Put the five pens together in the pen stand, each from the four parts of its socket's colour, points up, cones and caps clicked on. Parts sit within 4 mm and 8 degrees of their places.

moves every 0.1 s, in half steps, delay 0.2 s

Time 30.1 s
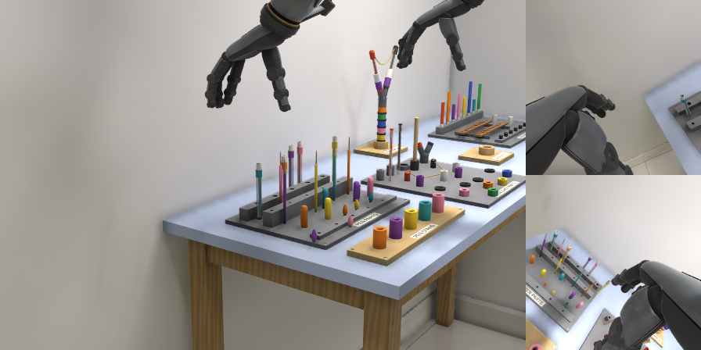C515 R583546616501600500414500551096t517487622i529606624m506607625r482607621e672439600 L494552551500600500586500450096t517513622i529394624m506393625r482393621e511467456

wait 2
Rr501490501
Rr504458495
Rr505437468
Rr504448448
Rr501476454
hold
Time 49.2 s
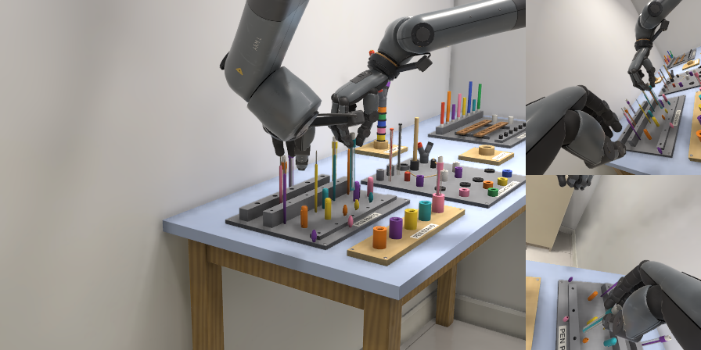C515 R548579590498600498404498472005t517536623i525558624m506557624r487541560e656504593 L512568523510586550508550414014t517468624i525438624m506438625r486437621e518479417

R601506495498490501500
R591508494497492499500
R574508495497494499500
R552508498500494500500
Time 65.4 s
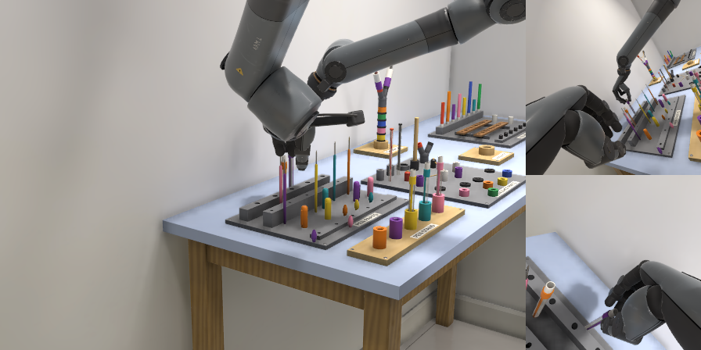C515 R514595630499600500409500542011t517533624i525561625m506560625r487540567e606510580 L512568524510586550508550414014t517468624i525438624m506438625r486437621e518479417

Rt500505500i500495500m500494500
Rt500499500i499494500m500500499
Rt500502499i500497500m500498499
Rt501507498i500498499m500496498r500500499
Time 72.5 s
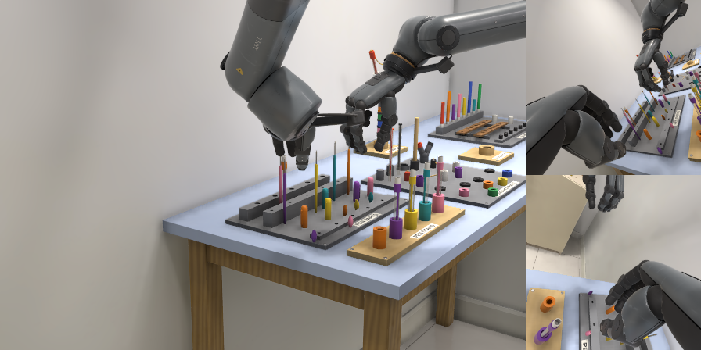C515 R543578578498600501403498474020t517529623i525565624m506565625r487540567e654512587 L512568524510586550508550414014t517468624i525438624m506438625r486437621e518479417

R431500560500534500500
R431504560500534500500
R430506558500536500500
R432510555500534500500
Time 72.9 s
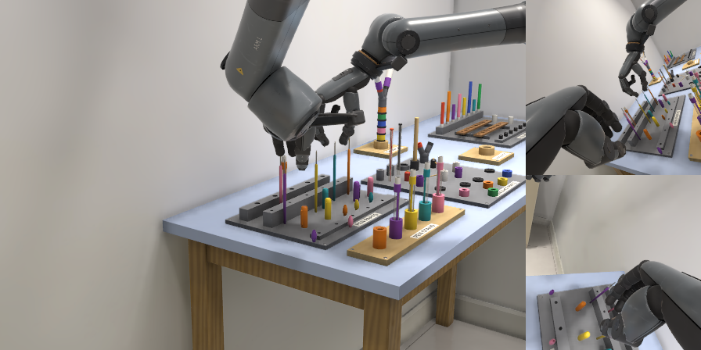C515 R528578591499600500400499500020t517529623i525565624m506565625r487540567e640517583 L512568523510586550508550414014t517468624i525438624m506438625r486437621e518479417

R433512555502534499500
R442512550502530499500
R452516540500524500500
R465518530501518502500
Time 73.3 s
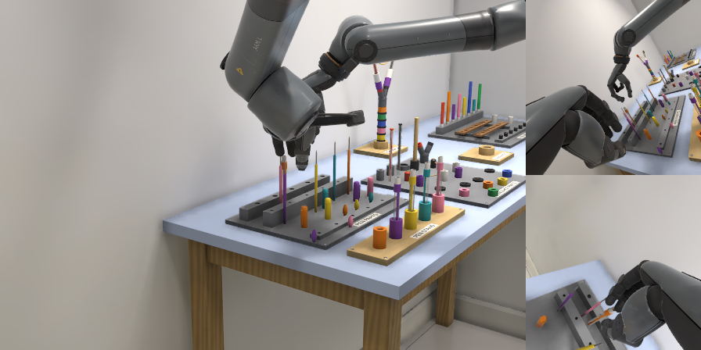C515 R514581602501600500403501525020t517529623i525565624m506565625r487540567e624518579 L512568523510586550508550414014t517468624i525438624m506438625r486437621e518479417

R481520519503512501500
R492514509
R498504501500502500500
R500500500
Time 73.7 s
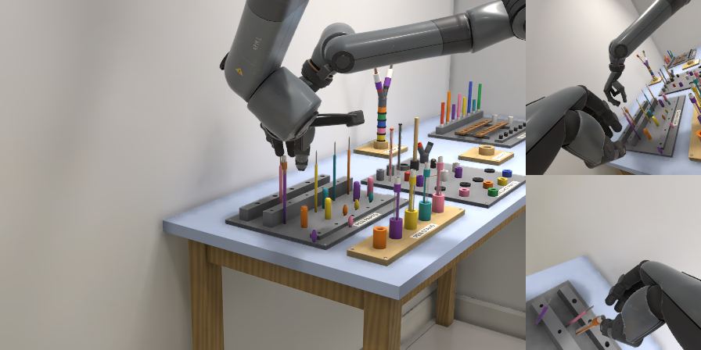C515 R509584607500600500406500534020t517529623i525565624m506565625r487540567e616517577 L512568523510586550508550414014t517468624i525438624m506438625r486437621e518479417

hold
R500502500
R500512500
R500526500
R500532500
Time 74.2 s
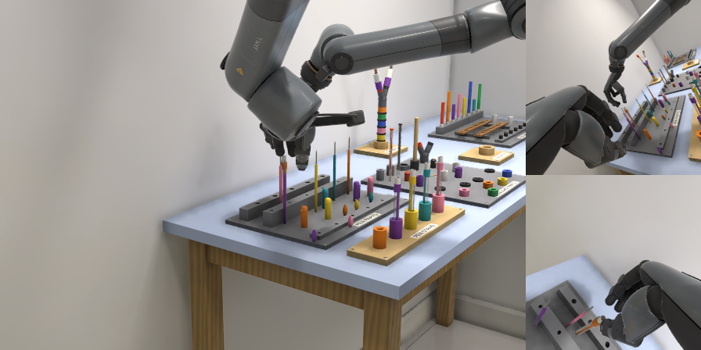C515 R509585607500600500406500534020t517529623i525565624m506565625r487540567e616517576 L512568524510586550508550414014t517468624i525438624m506438625r486437621e518479417

R500532500t500501500m500498500
R500532500t500505500i500496500m500495500
R502532499m500495500
R502522499t500504500i500496500m500494500
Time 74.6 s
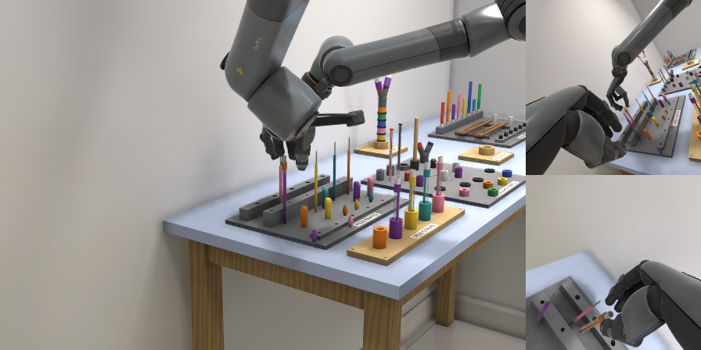C515 R509592607500600500406500534019t517529623i525565624m506564625r487540567e613517574 L512568524510586550508550414014t517468624i525438624m506438625r486437621e518479417

Rt500504500i500496500m500494500
R500500500t500504500i500496500m500494500
R500500500t500504500i500496500m500494499
Rt500499500i500496500m500499499
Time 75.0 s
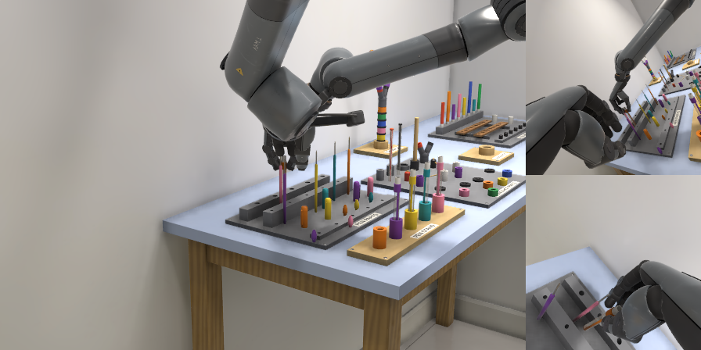C515 R509595607500600500406500534007t517534624i525559624m506557625r487540567e612517573 L512568524510586550508550414014t517468624i525438624m506438625r486437621e518479417

Ri500495500
Rt500505499i500499500m500497499
Rt501508498m500496499r500500497
Ri500501499
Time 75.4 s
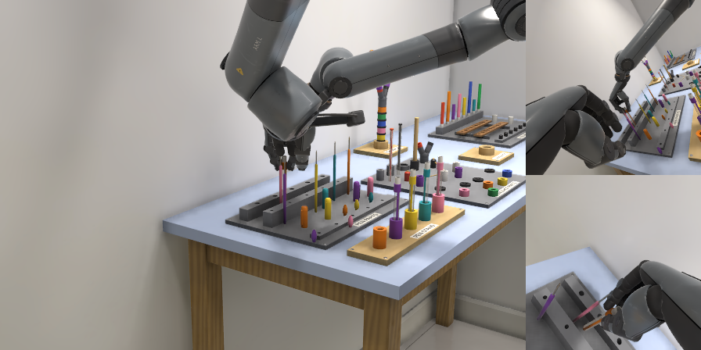C515 R509595607500600500406500534006t517533624i524556625m506556625r487540567e611517573 L512568523510586550508550414014t517468624i525438624m506438625r486437621e518479417

Rt500506499i500499499r500500497
Rt500505499r500501498
Rt500504499r500501498
R500498500
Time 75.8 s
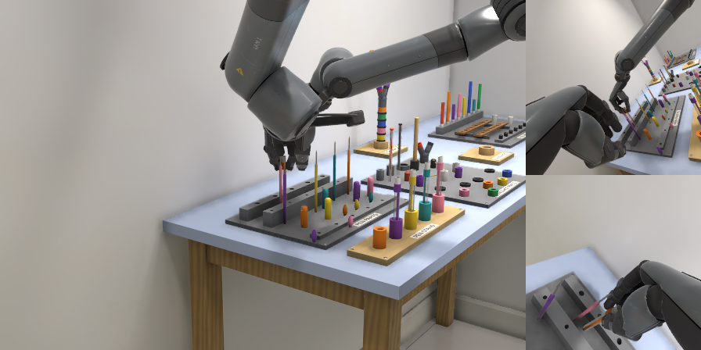C515 R509595607500600500406500534004t517536624i524558625m506555625r487540563e611517573 L512568523510586550508550414014t517468624i525438624m506438625r486437621e518479417

R500482500
R500460500
R503444497500496500500
R508434491500490500500
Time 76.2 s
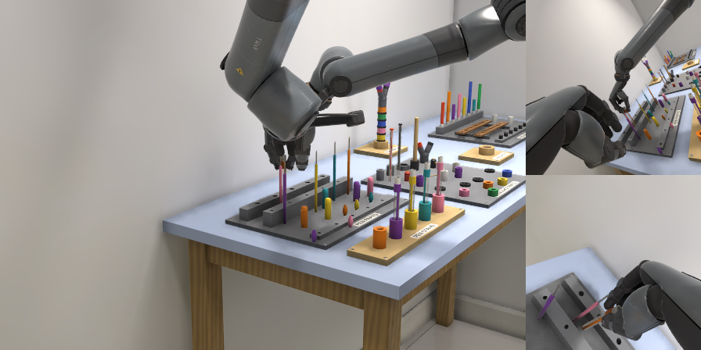C515 R509593607500600500406500534004t517536624i524558625m506555625r487541562e613517574 L512568524510586550508550414014t517468624i525438624m506438625r486437621e518479417

R517434480500484500500
R528444464500480500500t500505498r500500499
R541460445500476500500t500506498i500497499
R553476431498472501500r500500499
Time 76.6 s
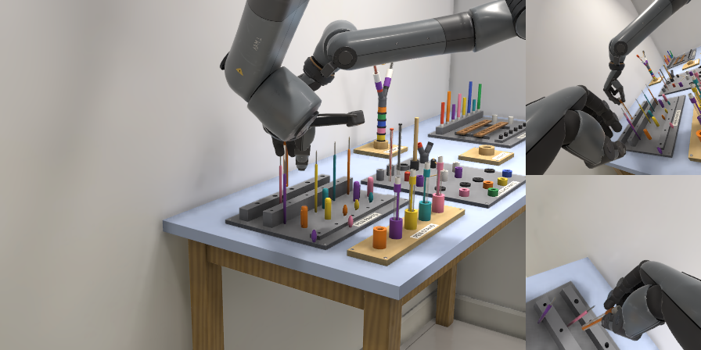C515 R511579604500600500403500526004t517536624i524558625m506555625r487541562e623517579 L512568524510586550508550414014t517468624i525438624m506438625r486437621e518479417

R560490424498468501500r500501499
R559502422498468501500
R559512422498468501500e558496511
R559516422497468499500e554494510
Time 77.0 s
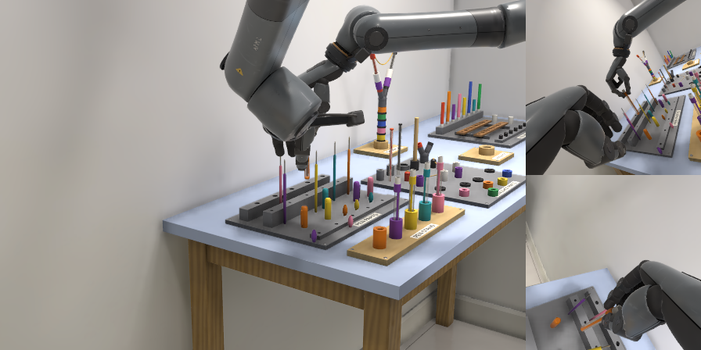C515 R523574589499600500400499505004t517536623i524557624m506555625r487542560e637519580 L512568523510586550508550414014t517468624i525438624m506438625r486437621e518479417

R558518425497468499500
R558520425498468501500
R556520426498468501500
R555518428498470501500t499505499
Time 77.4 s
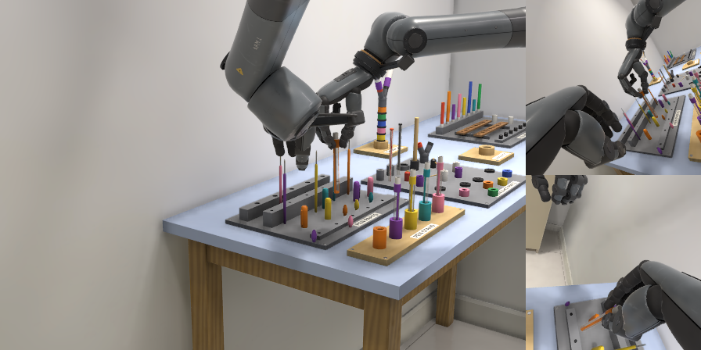C515 R535578572499600499402499481004t517536623i524557624m506555625r487542560e649517582 L512568524510586550508550414014t517468624i525438624m506438625r486437621e518479417

R547514437498474501500
R540514447500478500500t499504499i500498500
R528510462500484500500r500499500
R521508474497490499500
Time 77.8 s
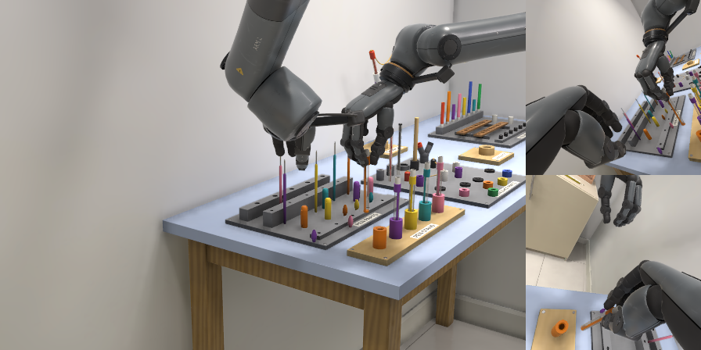C515 R547581557498600498408498460004t516536624i524557624m506555625r487542560e655516582 L512568523510586550508550414014t517468624i525438624m506438625r486437621e518479417

R510502486497494499500i500498499r500499501
hold
R500500500
hold
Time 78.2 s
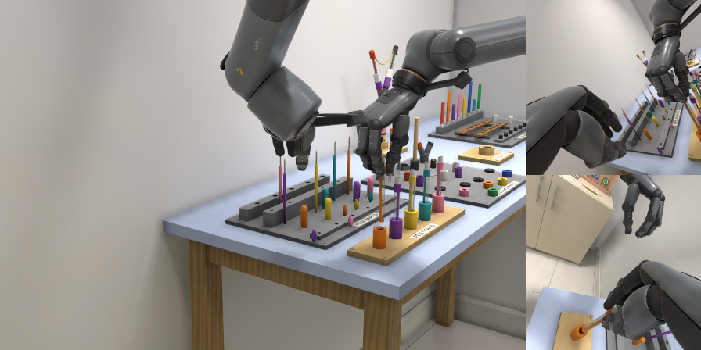C515 R550582552499600497411498454004t516535624i524557625m506555625r487541561e656515582 L512568523510586550508550414014t517468624i525438624m506438625r486437621e518479417

hold
R500506500505500503500
R499510498510500505500
R501512497508500504500
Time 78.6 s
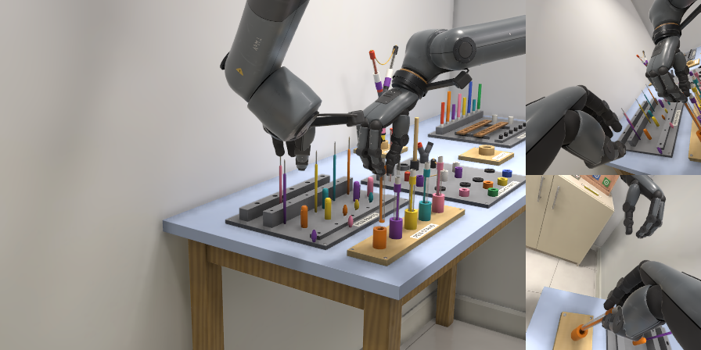C515 R550583552499600498411498454004t516535624i524557624m506555625r487541561e657516582 L512568523510586550508550414014t517468624i525438624m506438625r486437621e518479417

R499512498
R500514500
R500514500
R500518500t501505499
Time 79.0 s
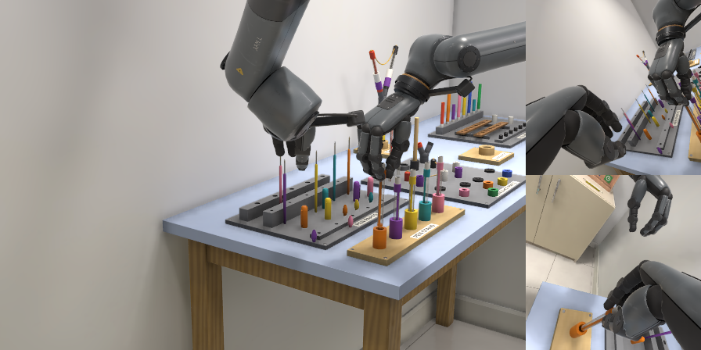C515 R550585552497600502411498454004t516535624i524557624m506555625r487541561e657517580 L512568523510586550508550414014t517468624i525438624m506438625r486437621e518479417

R500522500
R500526500
R500530500
R500526500
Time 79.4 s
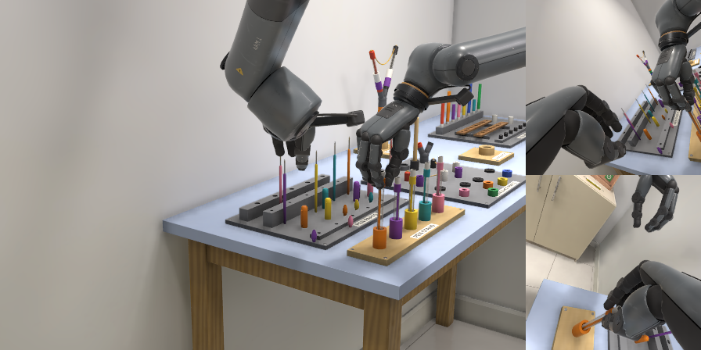C515 R550590552497600502411498454004t517535624i524557624m506555625r487541561e656518579 L512568524510586550508550414014t517468624i525438624m506438625r486437621e518479417

R500516500
R500508500
hold
hold
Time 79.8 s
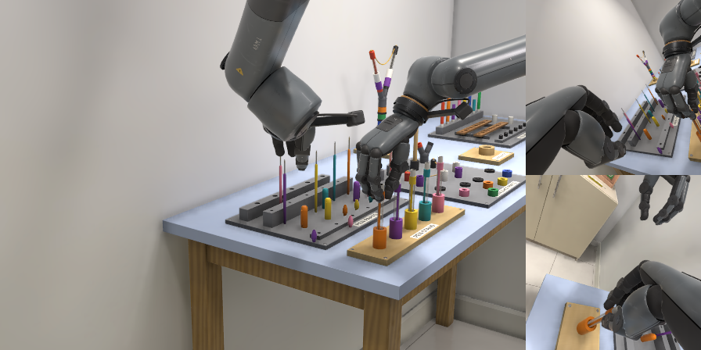C515 R550595552497600502411498454004t517536624i524557625m506555625r487541561e655519578 L512568524510586550508550414014t517468624i525438624m506438625r486437621e518479417

R500502500t500503499i500499499m500498499
Rt500501500i500499500m500499500
Rt500499500i500501500m500501500
Rt500498500i500502500m500502500
Rt500498500i500503500m500503500
R500500500t500497500i500503500m500503500
Rt500494500i501507501m500509500r500500502
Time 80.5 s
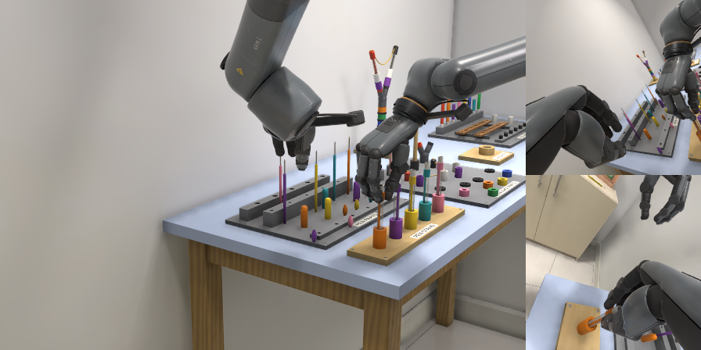C515 R550595552497600502411498454007t517534624i525558624m506556625r487541561e655519578 L512568523510586550508550414014t517468624i525438624m506438625r486437621e518479417

Ri500505500r500500503
Rt500497500r500499504
R500498500m500501500
R500482500r500500502
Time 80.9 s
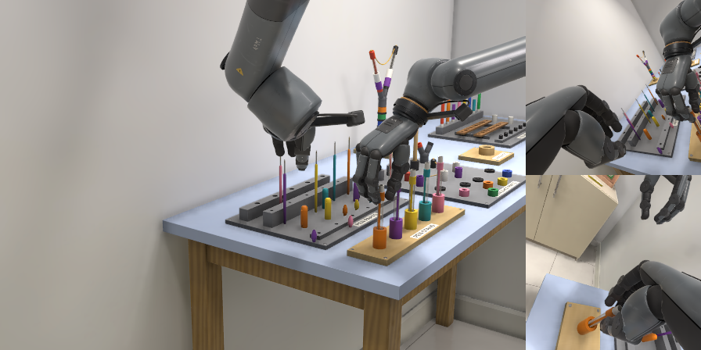C515 R550595552497600502411498454020t517528624i525565625m506565625r487541563e655519578 L512568524510586550508550414014t517468624i525438624m506438625r486437621e518479417

R502462499
R502452499r500500501
R500450500
R500450500
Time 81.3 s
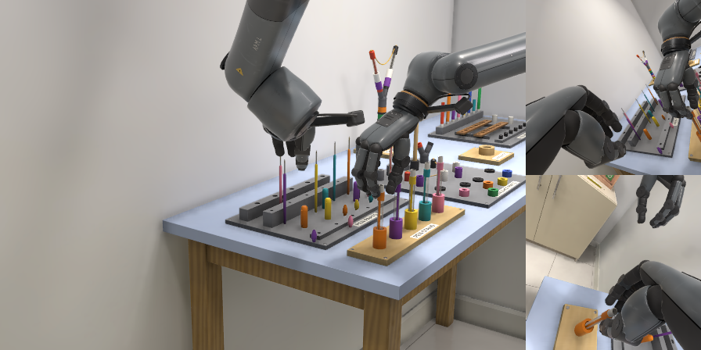C515 R550589552496600502411498454020t517528624i525565624m506565625r487540566e657518579 L512568524510586550508550414014t517468624i525438624m506438625r486437621e518479417

R501452502
R500468500
R500488500
hold
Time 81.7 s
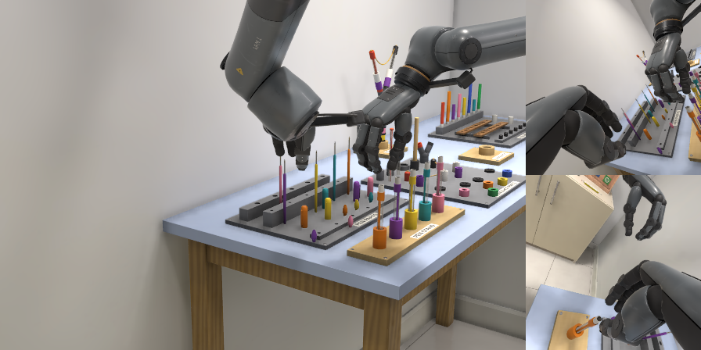C515 R550579552496600502411498454020t517528624i525565624m506565625r487540566e658515582 L512568523510586550508550414014t517468624i525438624m506438625r486437621e518479417

hold
hold
Rt500498500i500504501m500498498
Rt500487502i502516503m500488489
Rt500472501i503529502m500481472
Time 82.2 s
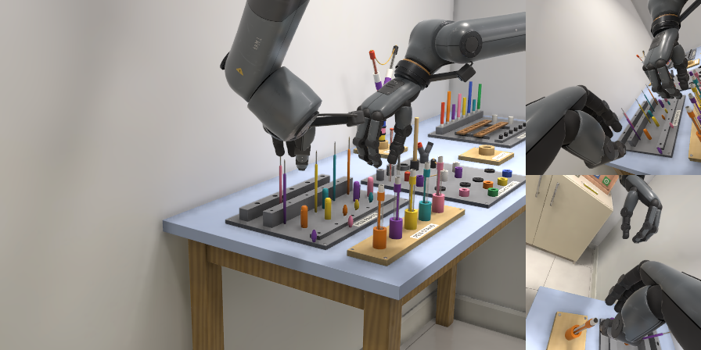C515 R550578552497600502411498454021t517528624i525566625m506564625r487540566e658515582 L512568524510586550508550414014t517468624i525438624m506438625r486437621e518479417

Rt500465498i503533498m500481462
Rt500471496i502524496m500493466
Rm500498482
Rt500493498m500499492
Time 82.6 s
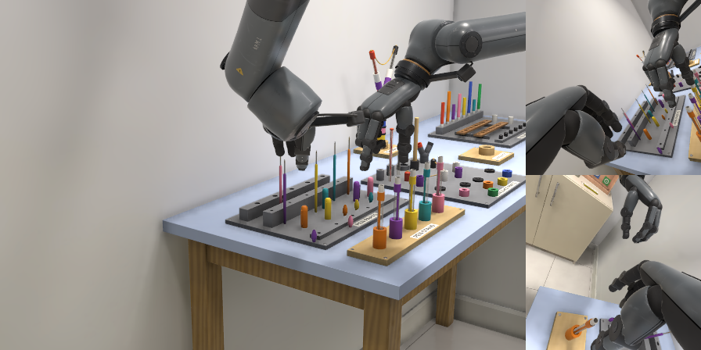C515 R550578552497600502411498454062t517494624i529601625m506543585r487540566e658515582 L512568523510586550508550414014t517468624i525438624m506438625r486437621e518479417

Rm500500495
hold
Rt500502500i499495501
R490500509500502500500t500507502i499488501
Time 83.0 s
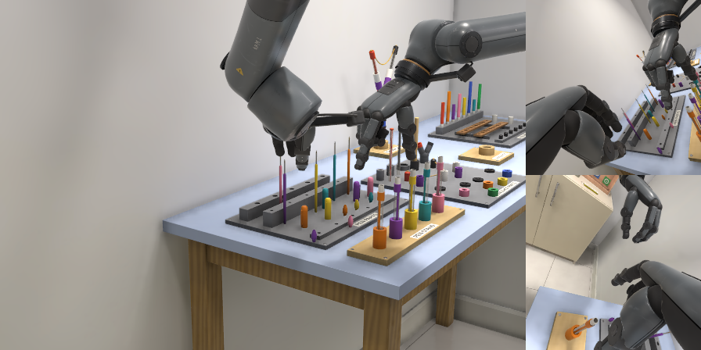C515 R550578552497600502411498454071t517487622i529605624m506544576r487540566e658515582 L512568523510586550508550414014t517468624i525438624m506438625r486437621e518479417

R480500523500506500500t500512502i498485501
R468500537500510500500t500515501i499487500
R456502547499512498500t500513500i499488500
R449502556499512498500t500510500i499488500
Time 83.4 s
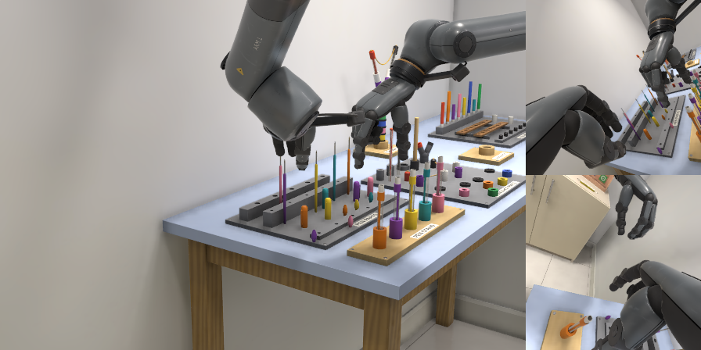C515 R546578557497600502409498458052t517499624i527589625m506544575r487540566e655515583 L512568523510586550508550414014t517468624i525438624m506438625r486437621e518479417

R444502562500514500500t500511500i499488500
R443502564500516500500t500512500i499488500
R443502564497516499500t500510500i499488500
R443502564497516499500t500508500i499488500
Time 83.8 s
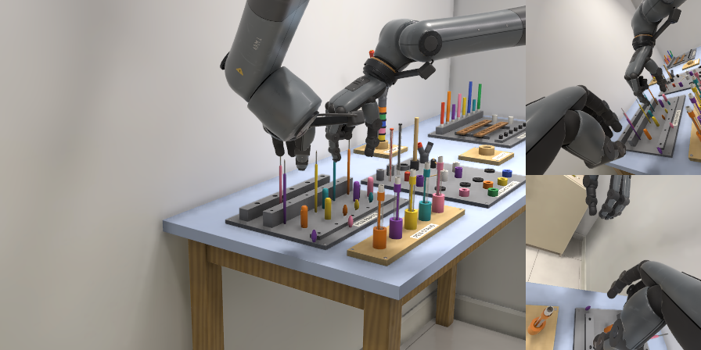C515 R534579570498600502405499467030t517513624i526574625m506544575r487540566e645516585 L512568524510586550508550414014t517468624i525438624m506438625r486437621e518479417

R441502565500516500500t500508500i500495500
R443502564500514500500t500509500i499494500
R443502564500514500500t500511500
R446502561500516500500t500502499i499495499m500500499
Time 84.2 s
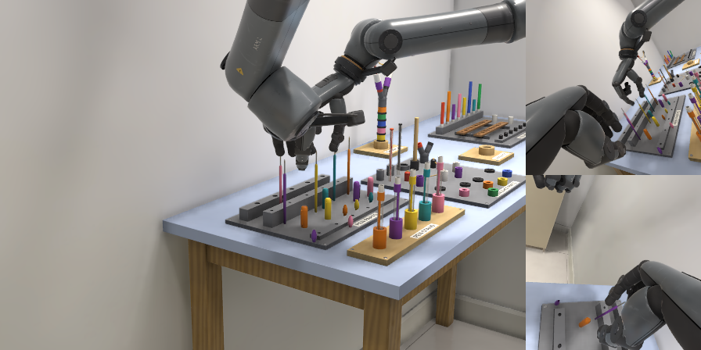C515 R522580584499600501402500479015t517523624i525564625m506544575r487540566e632514586 L512568524510586550508550414014t517468624i525438624m506438625r486437621e518479417

R450502556500514500500t500501500i500499500m500499500
R457504549500512500500t500503500m500499500
R465504541500510500500t500505499i500497499m500500499
R474504529500508500500t500501500i500501500m500501500
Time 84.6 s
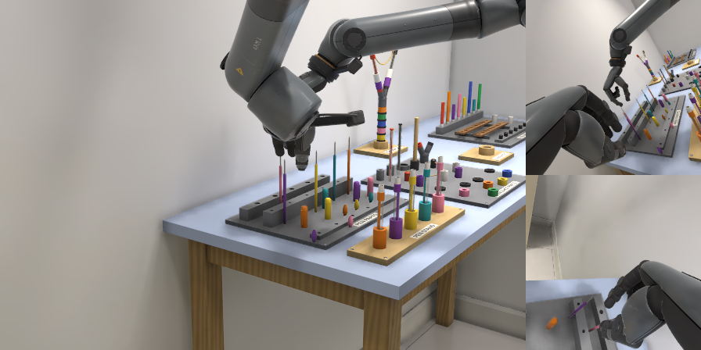C515 R511581597500600500401500489008t517527624i525561625m506543575r487540566e619512585 L512568523510586550508550414014t517468624i525438624m506438625r486437621e518479417

R483504520t500502500i500501500
R492504509m500500501
R499502503
R500500500
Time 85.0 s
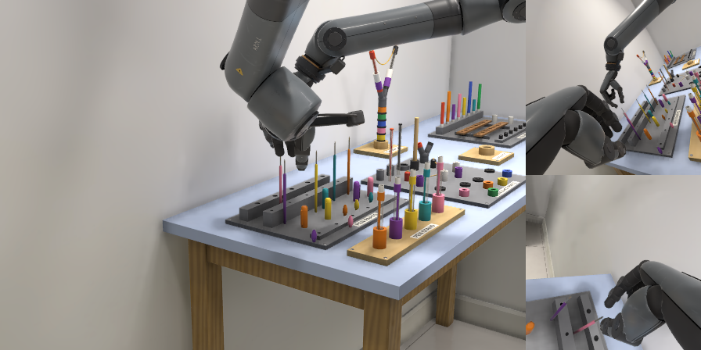C515 R507582602500600500400500492005t517531624i525561625m506544575r487540566e614510584 L512568523510586550508550414014t517468624i525438624m506438625r486437621e518479417

hold
R500500500500502500500
R500510500
R502522499
R502528499
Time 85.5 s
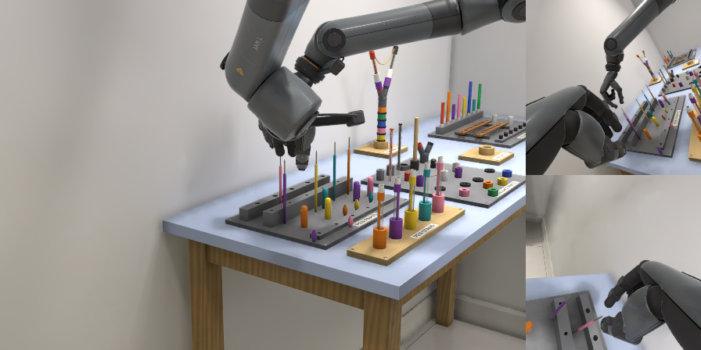C515 R507582602500600500400500493004t517532624i525561625m506544575r487540566e613510584 L512568524510586550508550414014t517468624i525438624m506438625r486437621e518479417

R500526500
R500516500
R500506500
hold
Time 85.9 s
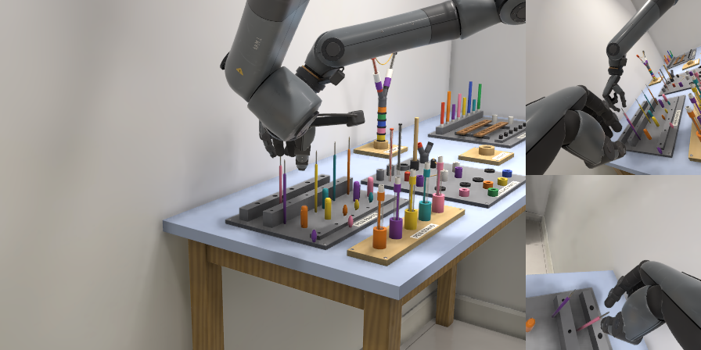C515 R507588602500600500400500493004t517532624i525561625m506544575r487540566e611511582 L512568524510586550508550414014t517468624i525438624m506438625r486437621e518479417

hold
Rt500501500i500499500
Rt500505500i500495500
hold
Rt500505500i500495500
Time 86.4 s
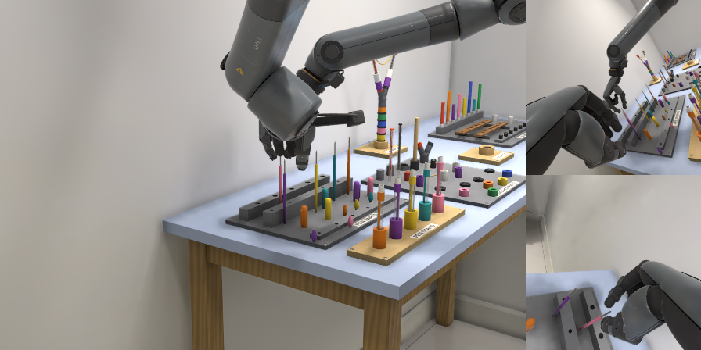C515 R507588602500600500400500493003t517533624i525560625m506544575r487540566e611511582 L512568524510586550508550414014t517468624i525438624m506438625r486437621e518479417

Rt500504500i500495500
Rt500504500i500495500
Rt500504500i500495500
Rt500501499i500498499
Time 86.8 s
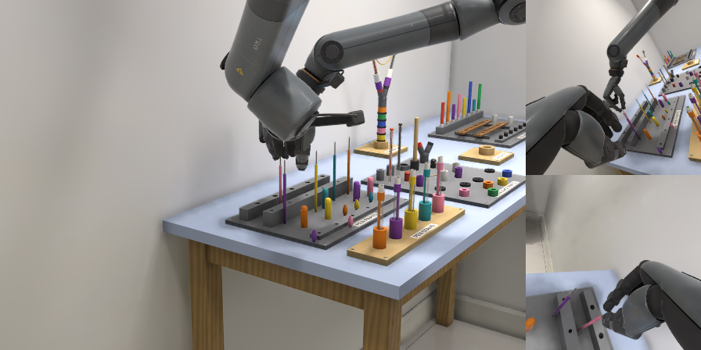C515 R507588602500600500400500493000t517538624i524554625m506544575r487540566e611511582 L512568523510586550508550414014t517468624i525438624m506438625r486437621e518479417

Rt501502499i500497498m500500498r500500499
Rt501505499i500495498m500500497r500501498
hold
Rm500500498r500500498
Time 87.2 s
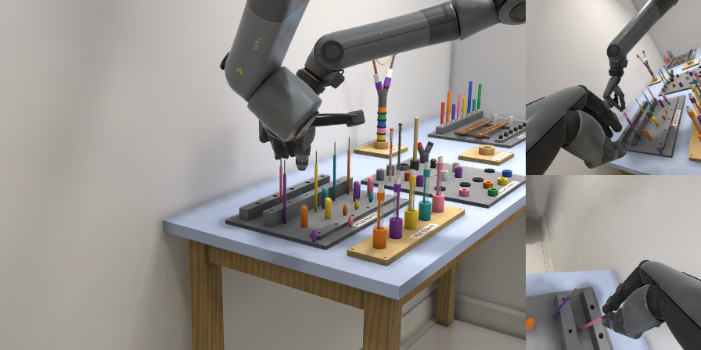C515 R507588602500600500400500493000t516537624i524550625m506544574r487540565e611511582 L512568523510586550508550414014t517468624i525438624m506438625r486437621e518479417

R500480500
R500454500
R502430499
R506416500
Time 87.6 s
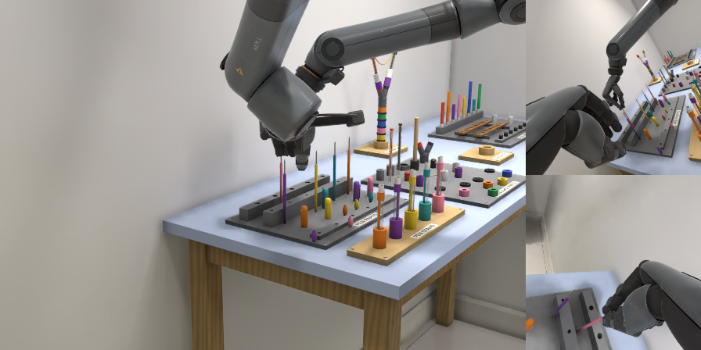C515 R507583602500600500400500493000t516538624i524549624m506544572r487540564e613510584 L512568524510586550508550414014t517468624i525438624m506438625r486437621e518479417

R519408500500498500500
R532406500500496500500
R550412499498496501500
R571424498498496501500
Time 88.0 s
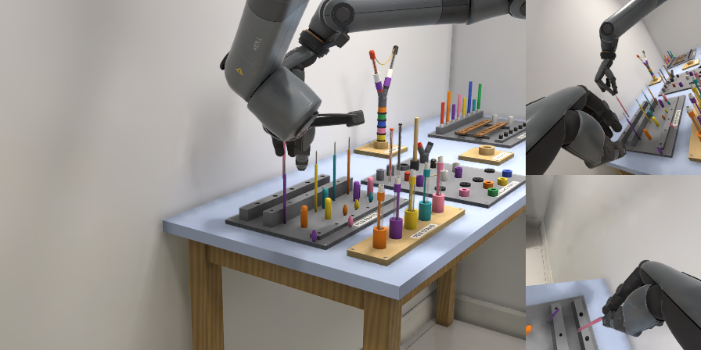C515 R510564602500600501400500492000t516538624i524549624m506544572r487540564e622508590 L512568523510586550508550414014t517468624i525438624m506438625r486437621e518479417

R588442499498496501500
R596460499498494501500
R602476499496494501500
R606486498496494501500
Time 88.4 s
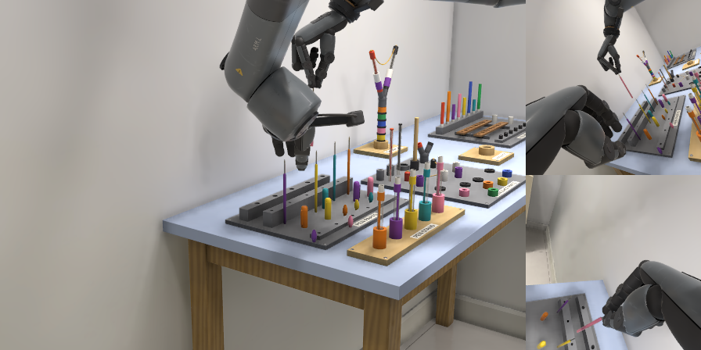C515 R528551601498600500401498489000t516538624i524549624m506544572r487540564e641505595 L512568524510586550508550414014t517468624i525438624m506438625r486437621e518479417

R606496498498494501500
R607500500498496501500
R607504500498496501500
R607506500498494501500
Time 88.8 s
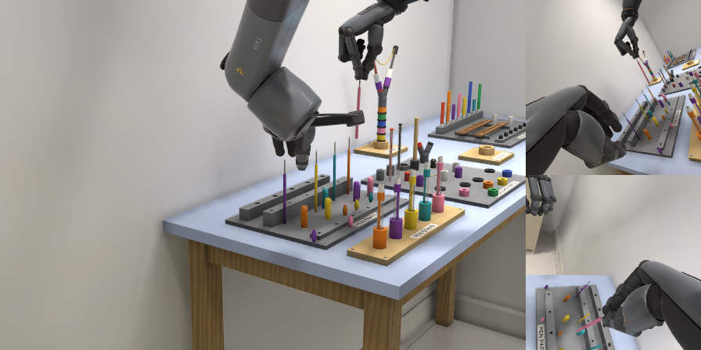C515 R551548601497600499401497485000t516538624i524549624m506544572r487540564e664498595 L512568524510586550508550414014t517468624i525438624m506438625r486437621e518479417

R607510500498494501500
R602514499498496501500
R590518499498496501500
R573522500498496501500
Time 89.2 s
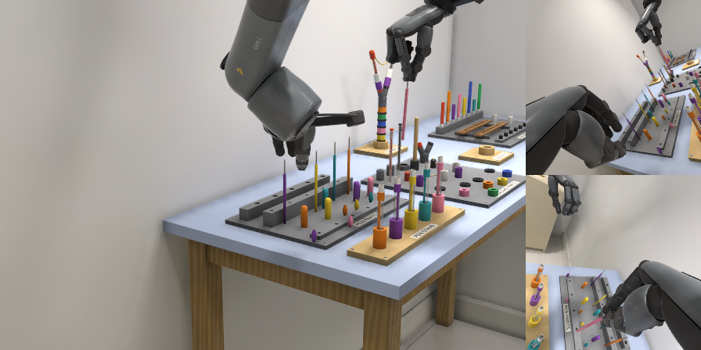C515 R574550600496600498402495482000t516538624i524549624m506544572r487540564e685487589 L512568524510586550508550414014t517468624i525438624m506438625r486437621e518479417

R551524501
R528524502499498498500
R511518503
hold
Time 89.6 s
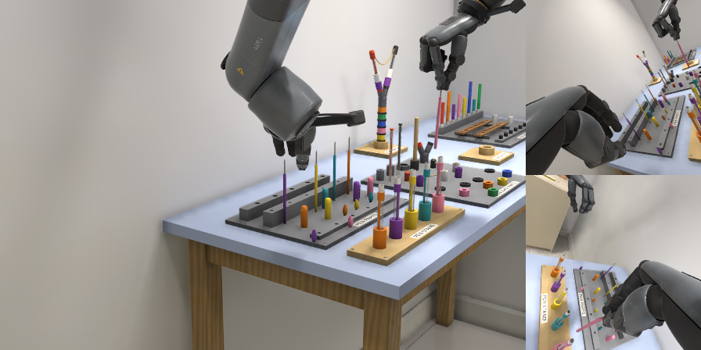C515 R586555600495600497402495480000t516538624i524549624m506544572r487540564e693483584 L512568523510586550508550414014t517468624i525438624m506438625r486437621e518479417

hold
hold
R499502498501500497500
R499504496505500494500
